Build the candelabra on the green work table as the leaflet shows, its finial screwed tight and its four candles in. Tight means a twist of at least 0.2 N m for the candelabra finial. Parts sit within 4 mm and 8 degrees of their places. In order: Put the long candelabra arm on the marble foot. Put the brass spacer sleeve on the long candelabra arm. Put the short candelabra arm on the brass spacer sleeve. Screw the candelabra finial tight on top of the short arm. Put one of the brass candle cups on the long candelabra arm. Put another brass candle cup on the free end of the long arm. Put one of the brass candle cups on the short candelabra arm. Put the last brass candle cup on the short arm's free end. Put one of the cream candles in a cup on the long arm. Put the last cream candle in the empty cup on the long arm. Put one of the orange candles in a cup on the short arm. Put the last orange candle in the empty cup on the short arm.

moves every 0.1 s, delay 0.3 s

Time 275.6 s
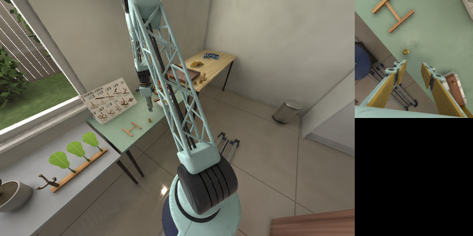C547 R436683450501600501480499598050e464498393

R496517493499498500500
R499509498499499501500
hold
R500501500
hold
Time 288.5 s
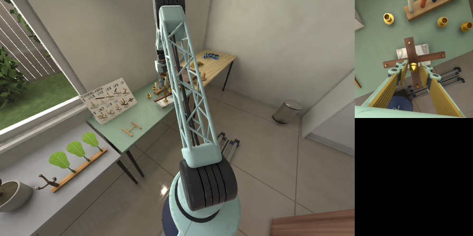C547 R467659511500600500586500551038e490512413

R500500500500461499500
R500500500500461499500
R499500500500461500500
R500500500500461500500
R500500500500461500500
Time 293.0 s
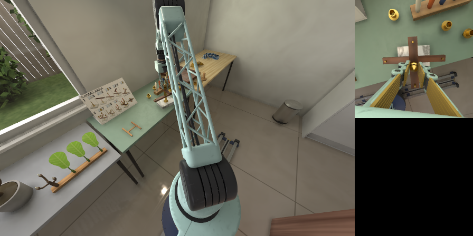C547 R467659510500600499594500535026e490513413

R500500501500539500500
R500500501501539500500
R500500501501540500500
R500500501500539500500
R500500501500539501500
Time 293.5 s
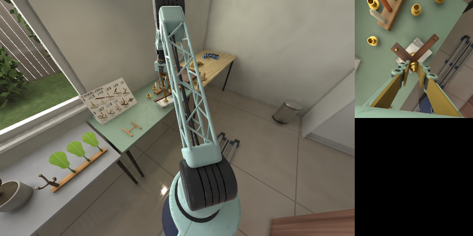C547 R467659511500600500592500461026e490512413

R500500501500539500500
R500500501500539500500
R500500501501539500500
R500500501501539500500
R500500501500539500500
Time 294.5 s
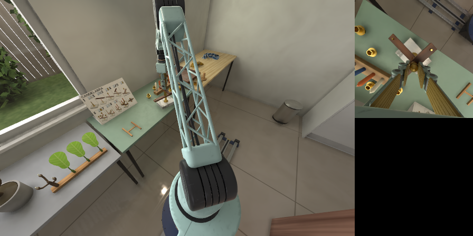C547 R467659511500600500466500406026e490513413

R500500500500539500500
R500500500500529500500
R500500500500512500500
hold
R500500500500500500500
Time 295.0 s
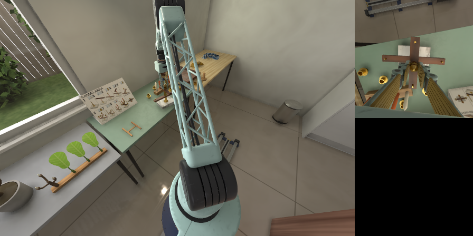C547 R467659511500600500413500450026e490512413

R500500500500500500514
R500500500500500500512
hold
hold
hold
R500500500500490500500
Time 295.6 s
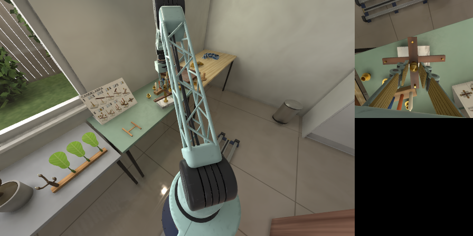C547 R467659511500600500412500452038e490512413

R500500500500473500500
R500500500500463500500
R500500500500461500500
R500500500500461500500
R500500500500460500500
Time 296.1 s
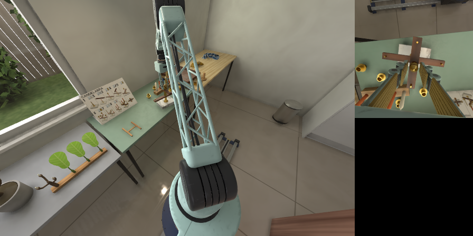C547 R467659511500600500434500425038e490512413

R500500500500461500500
R500500500500461500500
R500500500500461500500
R500500500500461500500
R500500500500461500500
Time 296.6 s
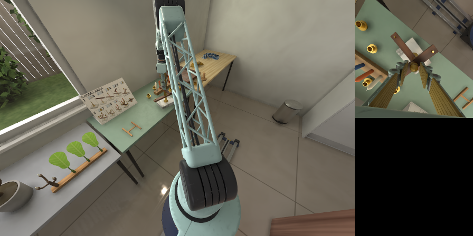C547 R467659511500600500496500400038e490512413

R500500500500461500500
R500500500500461500500
R500500500500461500500
R500500500500462500500
R500500500500461500500
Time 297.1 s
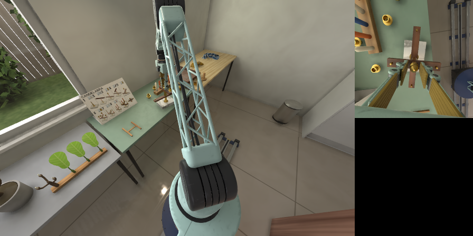C547 R467659511500600500572500431038e490512413

R500500500500461500500
R500500500500461500500
R500500500500461500500
R500500500500461500500
R500500500500461500500
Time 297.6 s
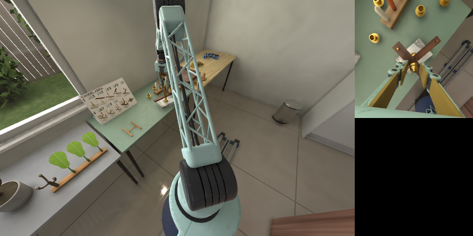C547 R467659511500600500600500491038e490512413

R500500500500461500500
R500500500500461500500
R500500500500461500500
R500500500500461500500
R500500500500461500500
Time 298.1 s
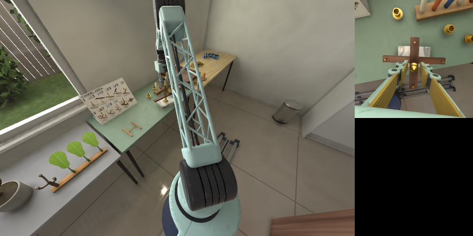C547 R467659511500600500573500568038e490513413

R500500500500461500500
R500500500501461500500
R500500500501461500500
R500500500500461500500
R500501500500461500500
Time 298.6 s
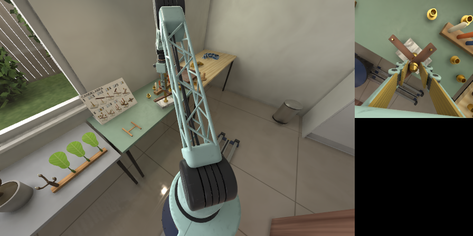C547 R467659511500600500506500600038e490512413

R500501500500461500500
R500499500500461500500
R500500500500461500500
R500500500500461500500
R500500500500461500500
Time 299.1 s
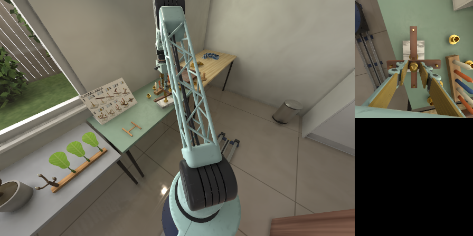C547 R467659511500600500436500577038e490513413

R500500500500462500500
R500500500500462500500
R500500500500474500500
hold
R500500500500499500500
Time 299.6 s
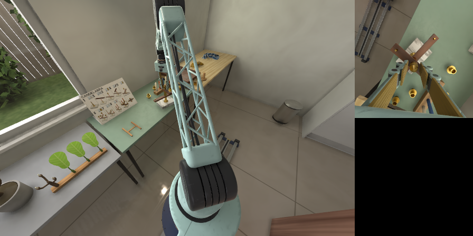C547 R467659511500600500402500520038e490513413

hold
R500500500500501500462
hold
R500500500500500500500
hold
R500500500500501500500
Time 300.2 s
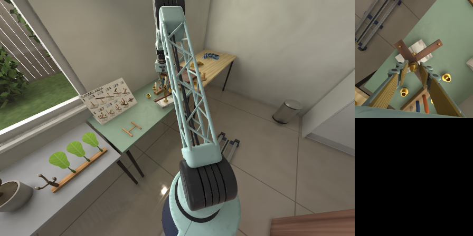C547 R467659511500600500400500504037e490513413

R500500500500514500500
R500500500500530500500
R500500500500537500500
R500500500500539500500
R500500500500539500500
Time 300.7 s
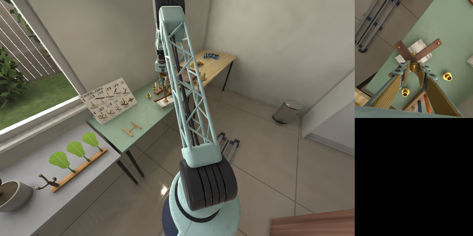C547 R467659511500600500402500520025e490513413

R500500500500539500500
R500500500500539500500
R499500500500539500500
R499500500500539500500
R499500500500540500500
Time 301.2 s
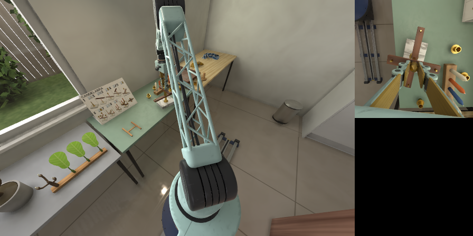C547 R467659511500600500442500581025e490513413

R500500500500539500500
R500500501500539500500
R499500501500539500500
R499500501500539500500
R499500501500539500500
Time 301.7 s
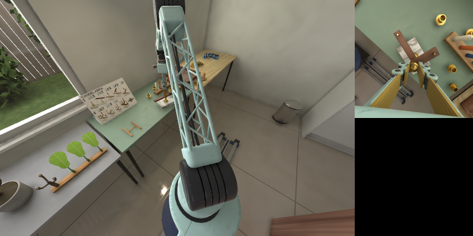C547 R467659511500600500514500599025e490513413

R499500501500539500500
R499500501500539500500
R500500501500539500500
R500500501500539500500
R500500501500539500500
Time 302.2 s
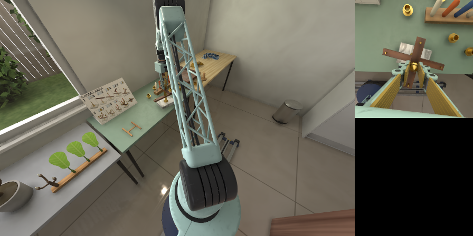C547 R467659511500600500578500562025e490513413

R500500501501539500500
R500500501501539500500
R500500501500539500500
R500500501500539500500
R500500501500539500500
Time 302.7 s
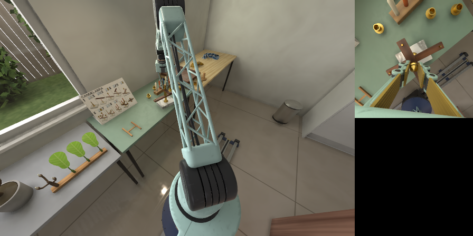C547 R467659511500600500600500491025e490512413

R500500501500539500500
R500500501500539500500
R500500501500539500500
R500500501500539500500
R500500501500539500500
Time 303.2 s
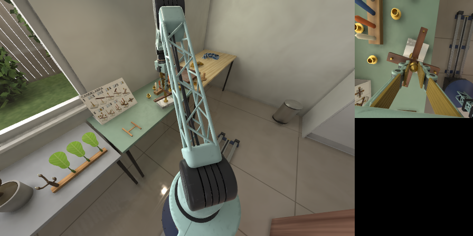C547 R467659511500600500572500430025e490513413

R500500501500539500500
R500500501500539500500
R500500500500540500500
R500500500500539500500
R500500500500539500500
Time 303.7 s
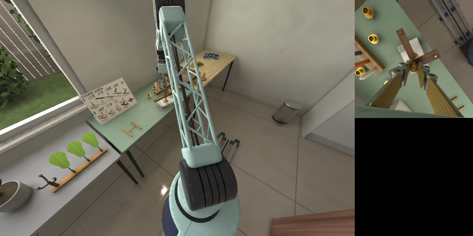C547 R467660511500600500497500400025e490513413

R500500500500539500500
R500500500500539500500
R500500500500536500500
R500500500500522500500
hold
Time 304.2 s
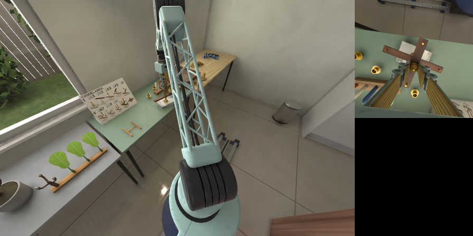C547 R467660511500600500429500430025e490513413

hold
R500500500500500500500
hold
R500500500500500500515
R500500500500500500513
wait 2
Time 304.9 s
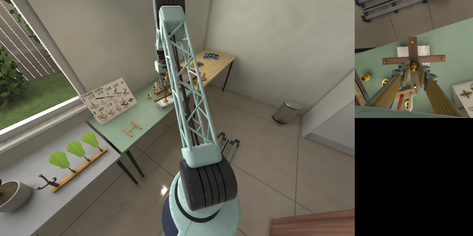C547 R467660511500600500412500452025e490513413

R500500500500497500500
R500500500500483500500
R500500500500468500500
R500500500500462500500
R500500500500461500500
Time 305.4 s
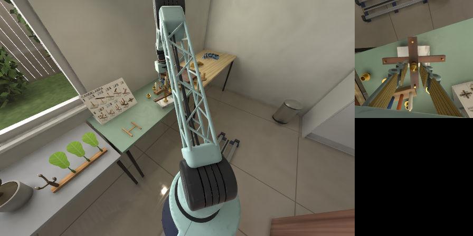C547 R467660511500600500413500450038e490513413

R500500500500461500500
R500500500500461500500
R500500500500461500500
R500500500500461500500
R500500500500461500500
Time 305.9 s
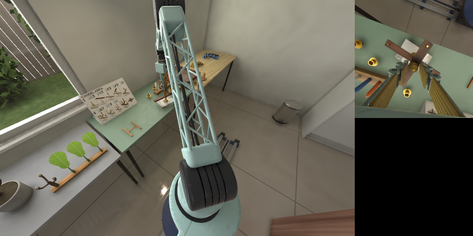C547 R467660511500600500472500404038e490513413

R500500500500461500500
R500500500500461500500
R500500500500461500500
R500500500500461500500
R500500500500461500500
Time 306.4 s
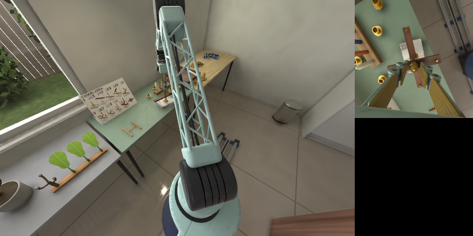C547 R467659511500600500539500408038e490513413

R500500500500461500500
R500500500500461500500
R500500500500461500500
R500500500500461500500
R500500500500461500500
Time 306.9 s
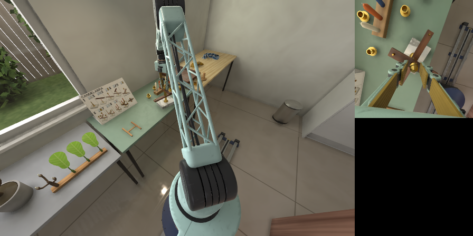C547 R467660511500600500594500467038e490513413

R500500500500461500500
R500500500500461500500
R500500500500461500500
R500500500500461500500
R500500500500462500500
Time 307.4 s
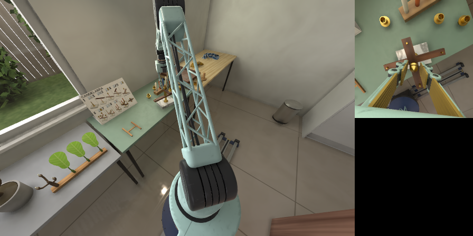C547 R467659511500600500594500534038e490513413

R500500500500461500500
R500500500500461500500
R500500500500461500500
R500500500500461500500
R500500500500461500500
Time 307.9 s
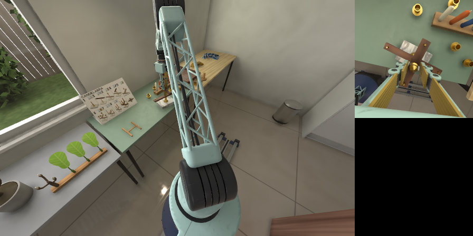C547 R467659511500600500538500593038e490513413

R500500500500461500500
R500500500500461500500
R500500500500461500500
R500500500500462500500
R500500500500462500500
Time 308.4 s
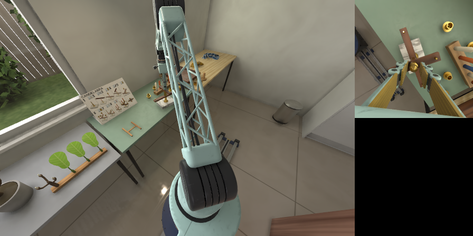C547 R467659511500600500471500596038e490513413

R500500500500461500500
R500500500500461500500
R500500500500461500500
R500500500500466500500
R500500500500481500500
